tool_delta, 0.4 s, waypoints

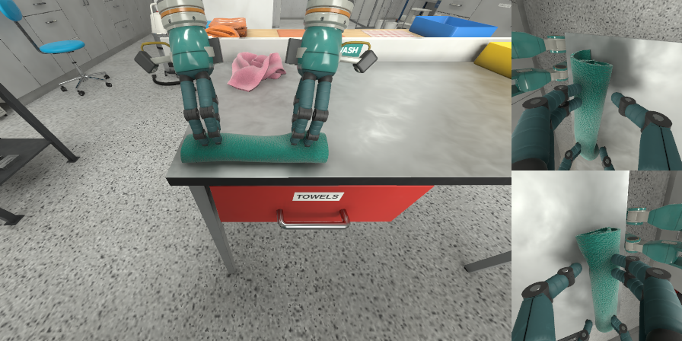R 79 192 270, -11 95 -29, -4 -30 -95, 42, tips 0 -30 146, 12 29 146, -12 29 146. L -78 192 273, 13 95 -29, -4 30 95, 42, tips 0 30 145, 12 -29 147, -12 -29 147. Base. Head 0 48. Camera 1036, 0 74 67, 100 0 0

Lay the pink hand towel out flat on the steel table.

R499496497518500496501t500499500i500501500m500500500 L499504498482501504501t500501500i500499500m500499499 B500500500 E500500
